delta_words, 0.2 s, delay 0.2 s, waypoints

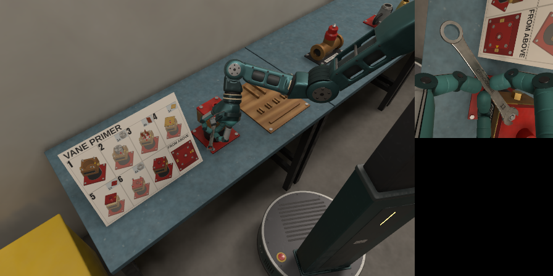R 6 793 643, -40 91 -6, -35 -10 93, 12, tips 0 -12 135, 15 9 137, -12 7 135. Base. Camera 950, -2 78 62, 100 2 0

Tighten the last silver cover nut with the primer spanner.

R left 10 away 1 cw 7 close 12t500501499i494497496m502498499 B500500500
